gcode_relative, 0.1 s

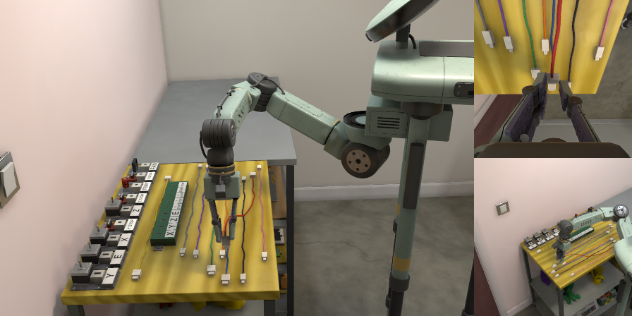R 524 356 98, -7 19 -98, -95 -30 1, 19. Base. Camera 151 1279 754, 31 -85 -42, -95 -32 -5

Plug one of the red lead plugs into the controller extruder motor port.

G91 G1 X19.8 Y-6.1 Z4.5 A-4.8 B-1.4 C0.1 S0.0
